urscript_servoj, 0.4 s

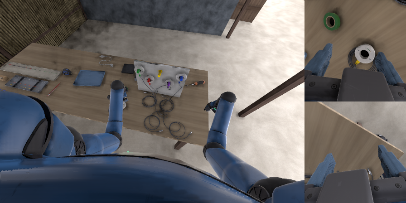R joints 14 19 83 0 -101 37, 538 -325 126, 0 0 -100, -77 -64 0, 94. L joints 15 9 95 -3 -84 -66, 552 353 140, 33 15 -93, -72 -60 -35, 94. Torso joints 792. Base. Camera 96 15 902, 50 11 -86, 22 -97 0
servoj([0.2357, 0.3252, 1.4413, 0.0003, -1.7623, 0.6423]) # right
rq_move(0) # right
servoj([0.2559, 0.1627, 1.6620, -0.0608, -1.4583, -1.1512]) # left
rq_move(0) # left
set_torso([0.792])
set_base([0.000, 0.000, 0.0000])

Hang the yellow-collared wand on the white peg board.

servoj([0.2834, 0.3059, 1.3526, -0.1747, -1.6069, -1.4988]) # left
set_base([0.000, 0.000, -0.0001])
